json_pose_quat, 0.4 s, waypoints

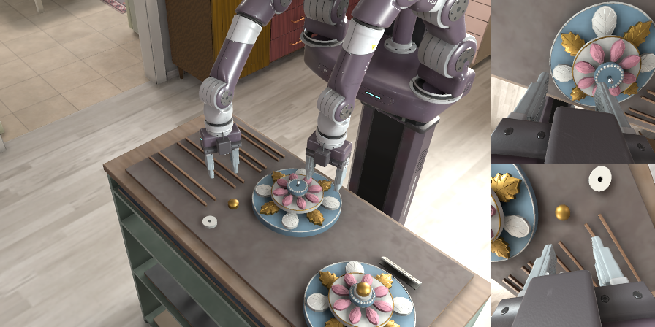R 537 -93 983, 2 8 -100, 90 -43 -1, 53. L 393 125 1009, 0 -1 -100, 25 -97 1, 67. Base. Camera 1132 648 1834, -51 -56 -66, -74 67 0
{"right": {"position": [0.537, -0.093, 0.983], "rotation": [0.029, -0.844, -0.534, -0.032], "gripper": 0.053}, "left": {"position": [0.393, 0.125, 1.009], "rotation": [0.006, 0.992, 0.124, 0.001], "gripper": 0.067}, "base": [0.000, 0.000, 0.000]}

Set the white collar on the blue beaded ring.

{"right": {"position": [0.611, -0.057, 0.949], "rotation": [0.027, -0.844, -0.534, -0.041]}, "left": {"position": [0.374, 0.215, 1.024], "rotation": [-0.002, 0.992, 0.124, 0.001]}}
